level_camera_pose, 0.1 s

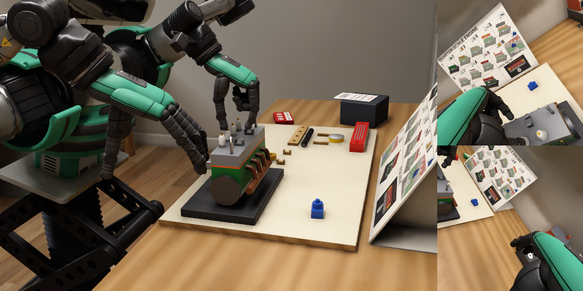R -98 230 583, 1 100 0, 99 -1 16, 96, tips 15 -12 123, 21 106 124, 4 106 125, -13 107 122, -28 104 102. L 24 278 907, -2 100 0, -98 -2 19, 21, tips 17 -19 126, 15 -66 126, 7 -44 74, -10 -40 66, -22 -39 59. Base. Camera 1256, -2 34 94, 100 6 0
R475557396501600500599499516096t500500500i500500500m500500500r500500500l500500500 L506569477498600500402498519021t500500500i500500500m500500500r500500500l500500500 B500500500

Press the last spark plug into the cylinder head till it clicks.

L505568477500600500402500519021t499498500
